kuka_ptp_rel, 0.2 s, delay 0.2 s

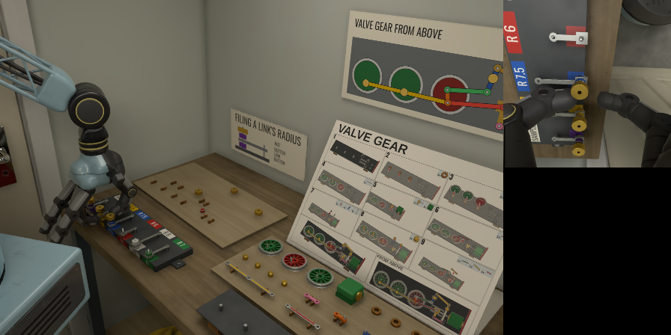R joints -63 64 -61 124 -99 -53 -19, 570 127 37, 0 0 -100, -85 53 0, 24, tips 0 -25 158, 30 124 157, 0 22 160, -30 124 157. Torso joints 597. Base. Camera -212 -430 612, 87 23 -44, 26 -97 1

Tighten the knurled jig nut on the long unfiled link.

PTP_REL {A1 -0.14, A2 0.78, A3 -0.09, A4 -2.54, A5 -0.95, A6 -0.81, A7 2.68}
GRIP(23.0)
SET_middle({middle_x 0.0, middle_y 1.0, middle_z -0.3})
SET_torso({t1 0.8})
